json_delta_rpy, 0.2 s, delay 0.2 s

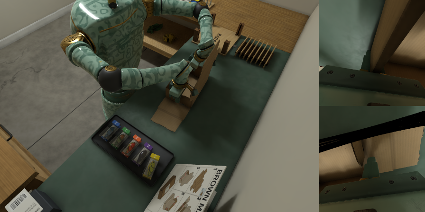R 542 -54 49, 0 0 -100, 13 -99 0, 0. L 463 186 20, -31 -5 -95, 14 -99 1, 9. Base. Camera 817 -554 817, -35 45 -82, 79 62 0

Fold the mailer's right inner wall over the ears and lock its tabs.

{"right": {"position": {"x": 5.5, "y": -40.6, "z": 0.1}}, "left": {"grip": 0.00}}
